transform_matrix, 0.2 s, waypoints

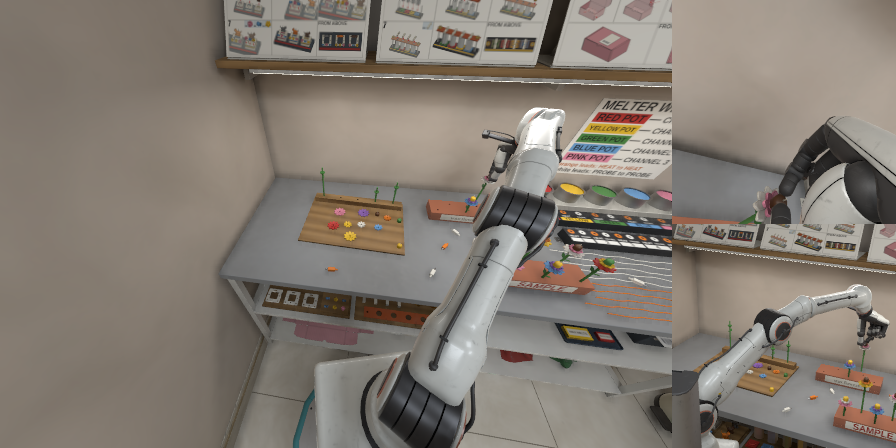R 703 -552 194, 4 -3 -100, 79 -61 5, 3, tips 25 48 155, 26 80 157, 9 64 89, -15 61 79, -32 60 72. Base. Camera 23 145 689, 70 -8 -71, -12 -99 0
matrix: 0.615 0.787 0.039 0.703 0.788 -0.614 -0.031 -0.552 -0.001 0.050 -0.999 0.194; gripper: 0.003; thumb: 0.025 0.048 0.155; index: 0.026 0.080 0.157; middle: 0.009 0.064 0.089; ring: -0.015 0.061 0.079; little: -0.032 0.060 0.072
base: 0.000 0.000 0.000

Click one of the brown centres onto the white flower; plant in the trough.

matrix: 0.614 0.789 0.040 0.695 0.790 -0.613 -0.031 -0.559 0.000 0.051 -0.999 0.190; gripper: 0.000; thumb: 0.026 0.056 0.151; index: 0.028 0.072 0.153; little: -0.031 0.060 0.071
